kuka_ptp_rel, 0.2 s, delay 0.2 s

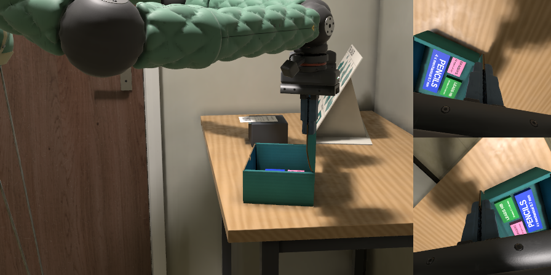R joints 68 22 -79 82 69 -90 -16, 860 -7 188, 0 -1 -100, -96 27 0, 2. L joints 67 45 -76 86 73 -86 -40, 874 318 189, 1 1 -100, 98 19 1, 2. Torso joints 870. Base. Camera 829 -1205 471, -15 96 -25, 99 15 -2

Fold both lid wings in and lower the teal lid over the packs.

R: PTP_REL {A1 -1.89, A2 -0.72, A3 2.15, A4 1.47, A5 -2.11, A6 -1.65, A7 19.59}
R: GRIP(0.4)
L: PTP_REL {A1 -1.72, A2 0.11, A3 1.82, A4 2.37, A5 -1.36, A6 -0.91, A7 20.18}
L: GRIP(0.9)
